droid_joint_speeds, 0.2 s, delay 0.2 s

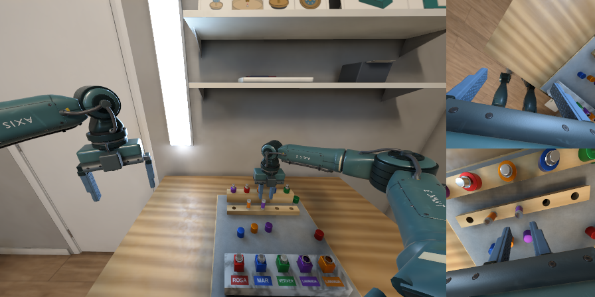R joints 95 63 -103 87 -87 82 -132, 488 -400 119, 0 0 -100, -42 -91 0, 32. L joints 110 19 -91 79 -72 99 -119, 492 62 304, 0 0 -100, 0 -100 0, 110. Torso joints 434. Base. Camera 114 -38 547, 84 -37 -40, -41 -91 0

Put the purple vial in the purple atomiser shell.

[-0.02, -0.03, 0.00, -0.05, 0.02, -0.01, -0.02, 0.71, 0.00, 0.00, 0.00, -0.01, 0.00, 0.00, 0.00, 0.00, 0.000, 0.000, 0.000, 0.00]
